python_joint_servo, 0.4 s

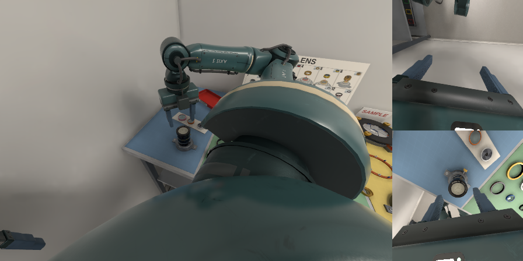R joints 75 87 -64 135 -82 99 82, 297 -330 990, 0 0 -100, -55 -83 0, 68. L joints 78 45 -73 127 88 -102 80, 347 152 958, 1 1 -100, 0 100 1, 110. Torso joints 375. Base. Head -58 47. Camera 72 -67 1302, 36 -58 -73, -85 -53 0
right.servo_j([1.311, 1.515, -1.109, 2.351, -1.433, 1.727, 1.427])
right.gripper.move(0.068)
left.servo_j([1.355, 0.794, -1.272, 2.222, 1.529, -1.785, 1.400])
left.gripper.move(0.110)
torso.move(0.375)
base.move(0.000, 0.000, 0.000)
head.move(-1.008, 0.821)

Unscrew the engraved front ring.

right.servo_j([1.240, 1.526, -1.126, 2.373, -1.494, 1.668, 2.189])
